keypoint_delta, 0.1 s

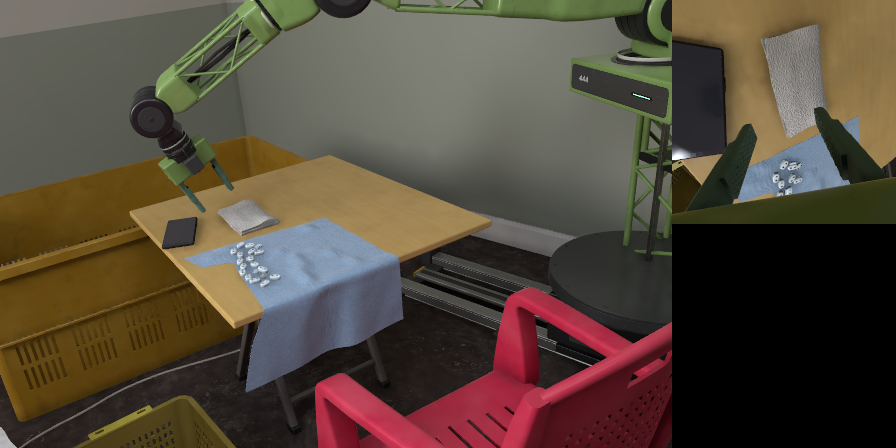R -321 491 1307, 35 91 21, 79 -41 46, 70. Camera 1091, -4 41 91, 100 9 0

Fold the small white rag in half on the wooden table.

R511470495457513473516502508
